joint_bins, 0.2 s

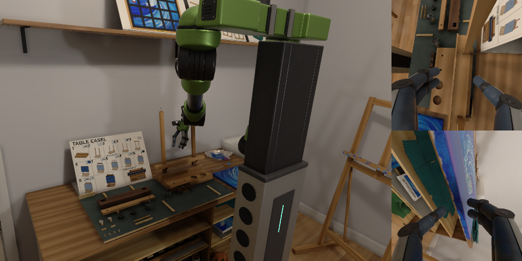R joints 101 -19 77 36 -58 -99, 222 -466 10, 88 -33 -34, 32 -13 94, 38, tips 0 -28 145, 12 27 146, -12 27 146. L joints -38 43 45 146 78 32, 600 -74 224, -19 42 -89, 98 1 -21, 62, tips 0 40 146, 12 -39 147, -12 -39 147. Torso joints 753. Base. Camera -619 762 773, 75 -59 -29, -61 -79 6

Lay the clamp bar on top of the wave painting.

128 128 128 128 128 128 78 128 128 128 128 128 128 128 128 128 128 128 128 128 128 128 126 128 128 128 128 128 128 128 128 128 128 128 128 128
